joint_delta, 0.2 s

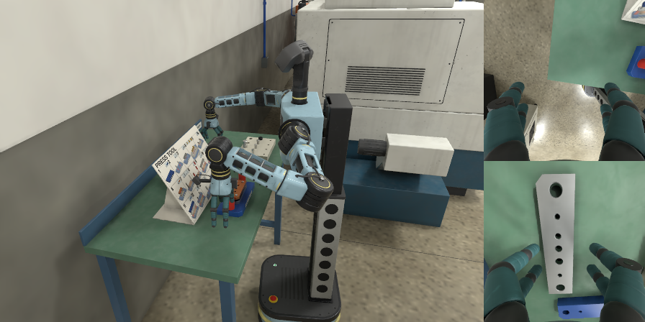R joints 69 58 -74 66 -99 85 19, 533 -442 915, -1 1 -100, -98 21 1, 71, tips 18 -44 131, 19 44 131, -19 44 131, -19 -44 131. L joints 121 110 -99 119 -89 113 -79, 299 480 1081, 0 0 -100, 0 -100 0, 112, tips 19 66 131, 19 -66 131, -19 -66 131, -19 66 131. Torso joints 733. Base. Camera 113 1354 1738, 12 -87 -47, -99 -12 -3

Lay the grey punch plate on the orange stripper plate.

R497500498499493490502501t500499500i500500500m500500500r500500500 B500500500
